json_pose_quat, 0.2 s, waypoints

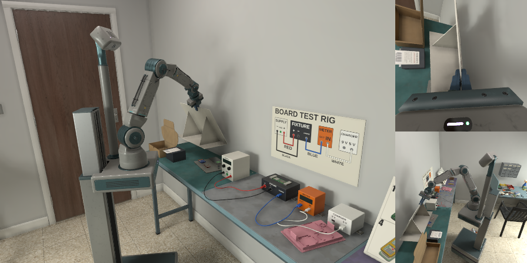R 442 510 385, 16 62 -77, 78 40 48, 3. Base. Camera 332 -1324 701, 6 97 -26, 100 -7 -4
{"arm": {"position": [0.442, 0.510, 0.385], "rotation": [0.079, -0.435, -0.833, -0.331], "gripper": 0.003}, "base": [0.000, 0.000, 0.000]}

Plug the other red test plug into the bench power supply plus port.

{"arm": {"position": [0.466, 0.463, 0.408], "rotation": [0.077, -0.436, -0.832, -0.335], "gripper": 0.000}}
